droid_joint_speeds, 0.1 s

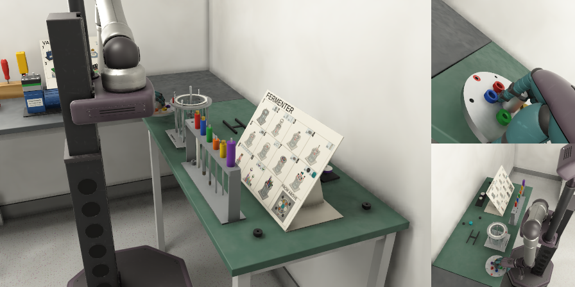R joints -92 63 7 113 84 -66 -2, 189 394 61, 38 12 -92, 90 18 40, 81, tips 18 -4 125, 21 78 129, 3 105 125, -15 98 122, -28 96 106. Torso joints 801. Base. Camera -25 -1339 711, 26 86 -43, 96 -29 0

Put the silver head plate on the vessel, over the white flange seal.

[0.10, -0.54, 0.03, 0.28, 0.00, 0.05, -0.29, 0.31, 0.000, 0.000, 0.000, 0.000, 0.000, 0.000, 0.000, 0.000, 0.000, 0.000, 0.000, 0.000, 0.000, 0.000, 0.000, 0.000, 0.000, 0.000, 0.00]
